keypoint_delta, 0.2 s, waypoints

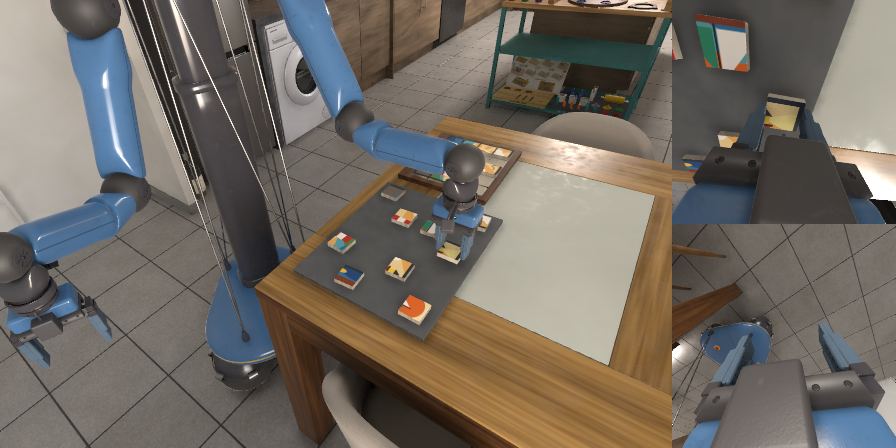R -522 597 421, 0 100 0, -87 0 -49, 94. L 215 645 668, 0 100 0, 79 -1 -61, 49. Base. Camera 1452, -5 64 77, 100 8 0

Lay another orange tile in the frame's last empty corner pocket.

R499500501 L518488535481501499517501500 B500500500
